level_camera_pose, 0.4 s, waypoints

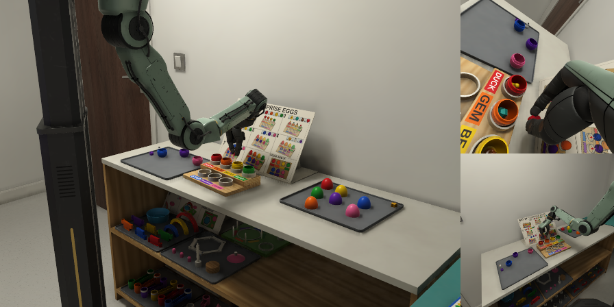R 15 607 1897, 0 100 1, -51 0 86, 0, tips 19 40 148, 22 66 150, 8 53 78, -13 50 71. Camera 1468, 0 31 95, 100 1 0
R504652724500600501449500586000t500500500i500500500m500500500r500500500

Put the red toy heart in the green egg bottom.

R513650701500600500459500591000t501511497i502489496m500500498r500502497
